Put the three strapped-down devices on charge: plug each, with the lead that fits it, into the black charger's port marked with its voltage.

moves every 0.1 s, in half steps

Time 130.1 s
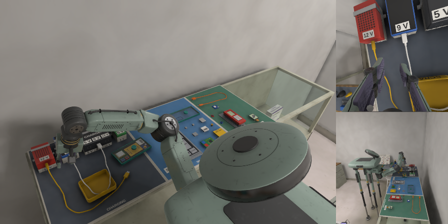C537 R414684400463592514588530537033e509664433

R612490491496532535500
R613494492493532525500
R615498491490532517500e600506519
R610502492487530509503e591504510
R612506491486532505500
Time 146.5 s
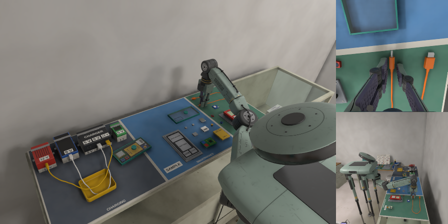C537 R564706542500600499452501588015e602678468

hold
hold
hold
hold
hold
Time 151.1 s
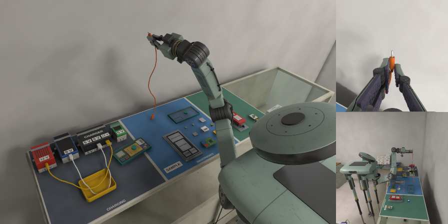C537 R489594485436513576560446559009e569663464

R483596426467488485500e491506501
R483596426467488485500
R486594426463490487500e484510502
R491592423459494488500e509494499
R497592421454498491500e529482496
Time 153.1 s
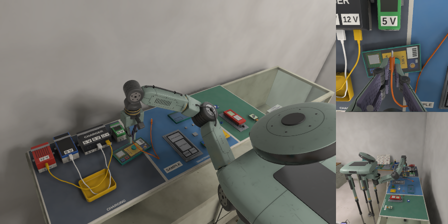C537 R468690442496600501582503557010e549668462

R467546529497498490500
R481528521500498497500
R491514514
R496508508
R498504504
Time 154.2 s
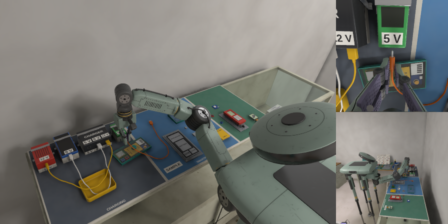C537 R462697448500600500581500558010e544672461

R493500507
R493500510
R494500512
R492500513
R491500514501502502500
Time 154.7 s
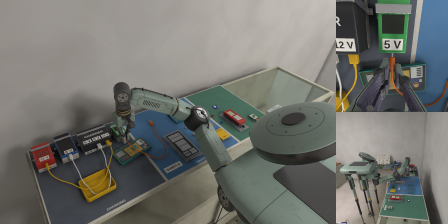C537 R461697450501600499581500559010e542673461

R489500515502502503500
R487500517
R489500518505500504500
hold
hold
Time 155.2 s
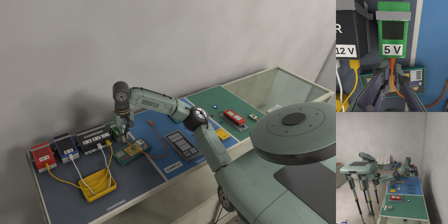C537 R459697452500600500581500558010e541673460

R493500510
R496500505501502502500
R502500499
R502500499500500500500
hold
R502498499
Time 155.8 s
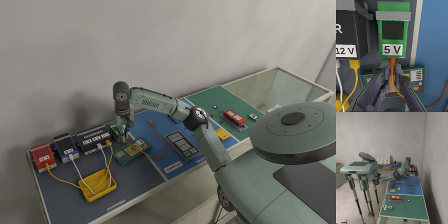C537 R459697452500600500581500558009e541673461

hold
R502498499500500500511
hold
hold
hold
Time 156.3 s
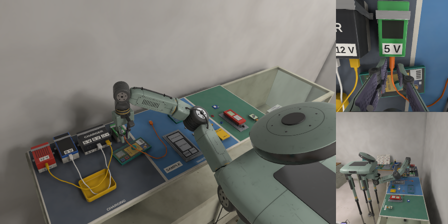C537 R460697452500600500581500558021e542673461

R500498500e503492498
R503476498e501480492
R509450499504502505506
R527440513515508524500
R548450532529514543512
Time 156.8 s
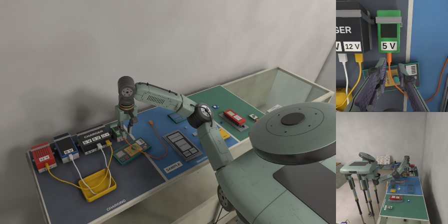C537 R463688453490599507583504555027e546668460

R567462548537518555500
R576472554538518559504e670512540
R584484555532520548500e660524527
R590496556523520535500e638532513
R591506557516522523500e617534504
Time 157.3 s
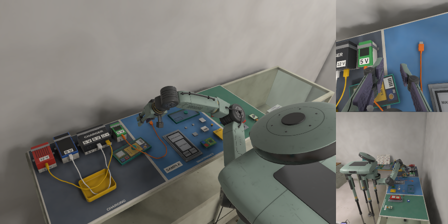C537 R484683467456581539586525545035e586672468

R590512556509522513500e599532497
R580514548506520505500
R564512537504516502500
R540508525503510500500
R526506516501508502500
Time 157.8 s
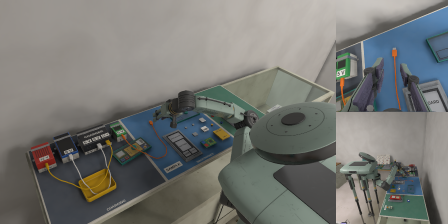C537 R500686476458576549590528534035e604679467

R513504508
R505502504
hold
hold
R500500500
R498502501499500498500
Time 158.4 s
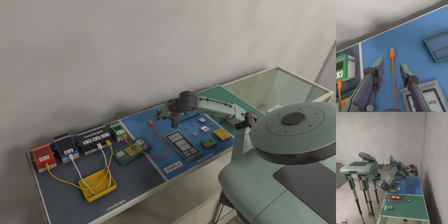C537 R502686477458576550590528533035e606680467

R493508507493498490500
R486516515484496482500
R479522522474494474500e449482508
R473528527469494468497e431478508
R470530530465492466500
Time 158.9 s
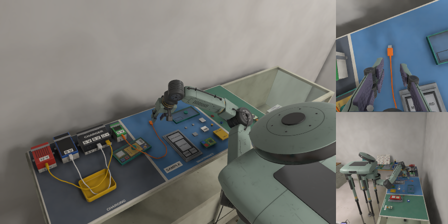C537 R497691482473591532593516532032e596676469

R470530530464492464500
R472530530463492465500e408486503
R474532529467492467500e414476493
R479536522475494476500e436488494
R485544516484496485500e456508500
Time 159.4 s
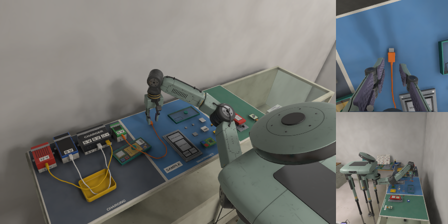C537 R490700489498600502593501536032e574673469

R493540507493498493500e484518505
R498530504e499514506
R500516500500500500500
R500510500500500500468
hold
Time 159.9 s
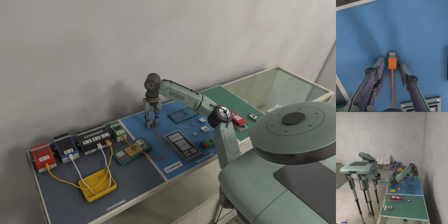C537 R490706490500600500593500537030e572676470

hold
R503500500
hold
R500500500
hold
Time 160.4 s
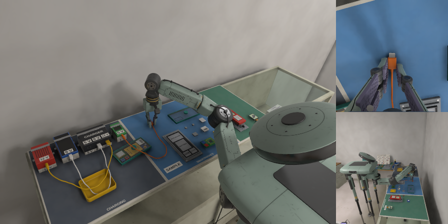C537 R490706490500600500593500537016e572676470

hold
R500498500
R500486500
R500472500
R500464500
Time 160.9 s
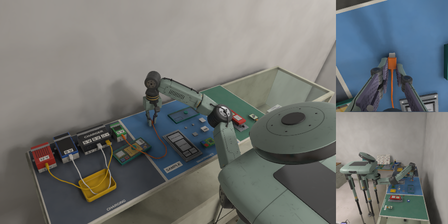C537 R490703490500600500593500537016e572675470

R500464500
R500476500
hold
hold
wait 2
R492490479507500510500
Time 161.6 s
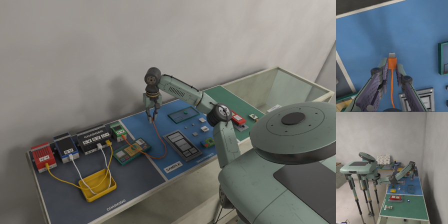C537 R490699490500600500593500537016e570673469

R480478455512500521500e533488498
R471464430520498530500
R465458417523498535500
R460454408524496537500
R457456407521496536500e521482492
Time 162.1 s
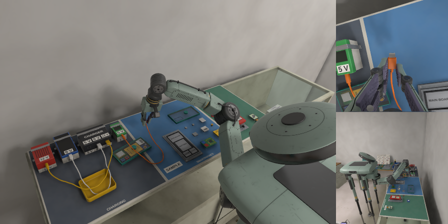C537 R482690473476595518590516540016e579669468

R455460407518494531500e507478490
R451464409514494527500e480494497
R446470408511490522500e452510502
R441476409506488518500
R437482410501486512500
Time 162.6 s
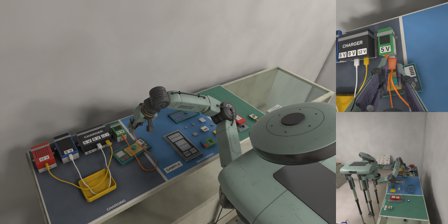C537 R469682449454585526582530548016e572668467

R435486414499484506500e414506491
R430496417495484496500e397508484
R422506423491486487500e392498470
R417520434488488474500
R417530447486490463500
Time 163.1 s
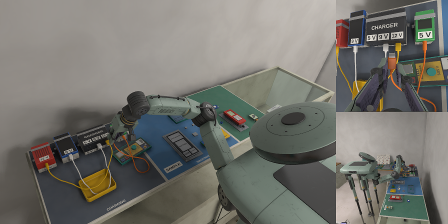C537 R450681429458589515578527557016e546667460

R420540462483494453500
R423548472481496447500e368498403
R435550488486498453500e389504405
R446546500490498465500e408512414
R463538510494500482500
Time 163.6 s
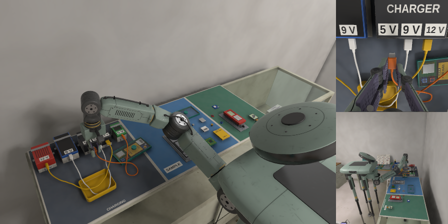C537 R432693423497600500582502558016e516668437

R481528514498500494500
R492516516
R495510511
hold
hold
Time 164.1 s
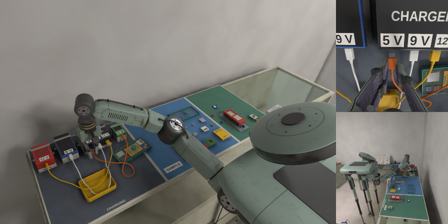C537 R429697425499600499582501558016e513670435

hold
R498498504502500499500
R496498505
R495500506
R494500509
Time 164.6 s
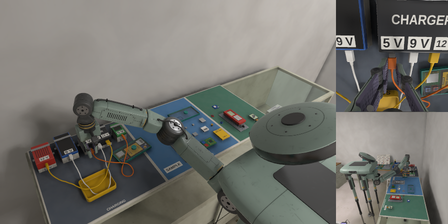C537 R428697426500600500582500558016e512670434

R494500512
R493500510
R491500511
R489500515
R489502518504500502500
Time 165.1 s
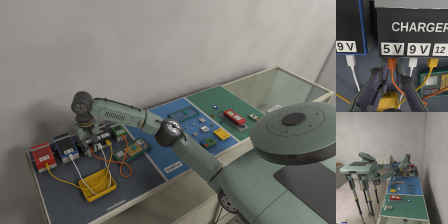C537 R427697428501600499581500558016e510670431

R486502522506502505500
R486502522
hold
hold
hold
R496500508502502503500
